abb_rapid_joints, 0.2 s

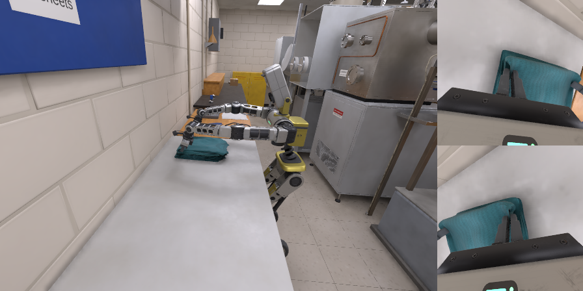R joints 96 17 -107 43 -69 55 -152, 690 -133 921, 39 27 -88, -4 -95 -31, 6. L joints 92 11 -101 32 -70 60 -161, 699 112 922, 37 -30 -88, -4 -95 31, 6. Torso joints 356. Base. Camera 414 1322 1501, 3 -91 -41, -100 -5 4
T_ROB_R: MoveAbsJ [95.7,17.0,-107.1,43.3,-69.5,55.5,-151.6], vmax, fine, tool0;
T_ROB_R: g_MoveTo 5.5;
T_ROB_L: MoveAbsJ [92.5,10.9,-100.7,32.3,-70.0,59.7,-160.9], vmax, fine, tool0;
T_ROB_L: g_MoveTo 6.2;
Set_torso [355.6];
Set_base [0.0,0.0,0.0];

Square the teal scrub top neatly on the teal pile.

T_ROB_R: MoveAbsJ [95.0,15.9,-106.9,41.1,-69.8,54.7,-152.2], vmax, fine, tool0;
T_ROB_R: g_MoveTo 3.8;
T_ROB_L: MoveAbsJ [91.8,9.3,-100.2,29.0,-69.9,59.0,-162.4], vmax, fine, tool0;
T_ROB_L: g_MoveTo 3.7;
Set_base [-0.1,-0.1,0.0];
